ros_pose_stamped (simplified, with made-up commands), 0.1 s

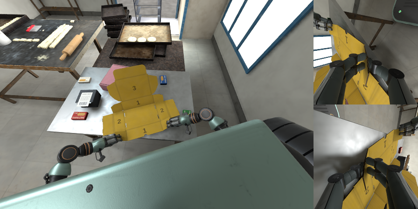R 312 -162 33, 19 76 -62, 13 61 78, 0, tips 0 -8 145, 12 7 147, -12 7 146. L 311 155 34, 20 -75 -62, -12 61 -78, 0, tips 0 8 145, 12 -6 146, -12 -7 146. Base. Camera 118 -25 676, 49 -14 -86, -28 -96 0
right_pose: {position: {x: 0.3120, y: -0.1617, z: 0.0326}, orientation: {x: 0.100, y: 0.895, z: 0.431, w: 0.060}}
right_gripper: {position: 0.0000}
right_thumb: {thumb_x: 0.0000, thumb_y: -0.0076, thumb_z: 0.1450}
right_index: {index_x: 0.0115, index_y: 0.0068, index_z: 0.1465}
right_middle: {middle_x: -0.0115, middle_y: 0.0075, middle_z: 0.1463}
left_pose: {position: {x: 0.3114, y: 0.1549, z: 0.0339}, orientation: {x: -0.100, y: 0.896, z: -0.428, w: 0.066}}
left_gripper: {position: 0.0000}
left_thumb: {thumb_x: 0.0000, thumb_y: 0.0083, thumb_z: 0.1448}
left_index: {index_x: 0.0115, index_y: -0.0061, index_z: 0.1459}
left_middle: {middle_x: -0.0115, middle_y: -0.0068, middle_z: 0.1464}
base: {forward: 0.0000, left: 0.0000, turn_left: 0.000}

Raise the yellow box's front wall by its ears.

right_pose: {position: {x: 0.3106, y: -0.1591, z: 0.0337}, orientation: {x: 0.099, y: 0.896, z: 0.428, w: 0.063}}
right_thumb: {thumb_x: 0.0000, thumb_y: 0.0131, thumb_z: 0.1329}
right_index: {index_x: 0.0115, index_y: -0.0093, index_z: 0.1381}
right_middle: {middle_x: -0.0115, middle_y: -0.0087, middle_z: 0.1381}
left_pose: {position: {x: 0.3097, y: 0.1594, z: 0.0337}, orientation: {x: -0.100, y: 0.896, z: -0.428, w: 0.066}}
left_thumb: {thumb_x: 0.0000, thumb_y: -0.0123, thumb_z: 0.1327}
left_index: {index_x: 0.0115, index_y: 0.0087, index_z: 0.1383}
left_middle: {middle_x: -0.0115, middle_y: 0.0110, middle_z: 0.1376}
base: {forward: -0.0004, left: 0.0022, turn_left: -0.003}
